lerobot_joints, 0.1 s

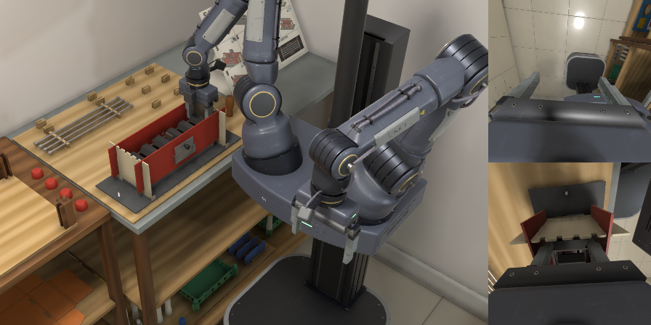R joints 36 -18 -42 142 -29 35 124, 72 -404 102, 0 0 -100, 0 100 0, 61. L joints -11 6 -1 103 -20 76 17, 386 221 276, 0 0 -100, 0 -100 0, 110. Torso joints 528. Base. Camera 1134 625 1178, -59 -48 -64, -64 77 2
{"right_j1.pos": 35.6, "right_j2.pos": -18.1, "right_j3.pos": -42.1, "right_j4.pos": 142.1, "right_j5.pos": -29.0, "right_j6.pos": 34.8, "right_j7.pos": 123.5, "right_grip.pos": 55, "left_j1.pos": -11.5, "left_j2.pos": 6.3, "left_j3.pos": -0.6, "left_j4.pos": 103.1, "left_j5.pos": -20.3, "left_j6.pos": 75.6, "left_j7.pos": 16.8, "left_grip.pos": 100, "t1.pos": 528.1, "forward.pos": 0.0, "left.pos": 0.0, "turn_left.pos": 0.0}

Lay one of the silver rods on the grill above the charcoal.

{"right_j1.pos": 36.6, "right_j2.pos": -26.6, "right_j3.pos": -35.4, "right_j4.pos": 139.8, "right_j5.pos": -30.2, "right_j6.pos": 46.5, "right_j7.pos": 126.9, "right_grip.pos": 55, "left_j1.pos": -11.5, "left_j2.pos": 6.3, "left_j3.pos": -0.6, "left_j4.pos": 103.0, "left_j5.pos": -20.3, "left_j6.pos": 75.6, "left_j7.pos": 16.8, "left_grip.pos": 100, "t1.pos": 528.0, "forward.pos": 0.0, "left.pos": 0.0, "turn_left.pos": 0.0}
